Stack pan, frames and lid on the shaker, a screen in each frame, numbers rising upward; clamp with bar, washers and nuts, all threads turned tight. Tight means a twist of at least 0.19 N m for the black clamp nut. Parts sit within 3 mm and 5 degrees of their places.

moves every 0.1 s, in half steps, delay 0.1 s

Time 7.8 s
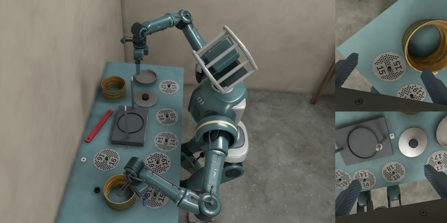C547 R472746559500600500505500600110e527702610 L478789402501600502430500572110e543752370

L478518529498468502500
L485514520498478502500
L492508513500488500500
L495502507500496500500
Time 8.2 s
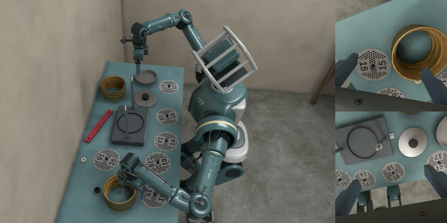C547 R472746559500600500505500600110e527702610 L474793407501600501417500555110e538756372

hold
hold
hold
R504510512500504500460 L502514498500500500460
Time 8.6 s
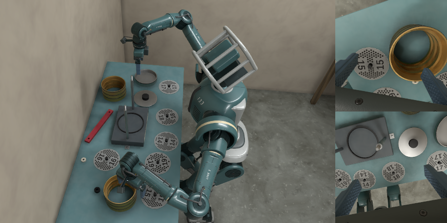C547 R472746559500600500505500600110e527702610 L473793408501600501416500555110e538756373

R506524527500510500460 L502530498500500500460
R511542549500518500460 L502548500500500500460
R515554565500522500460 L500560500500500500460
R518566576500526500460e543540553 L500556500500500500460
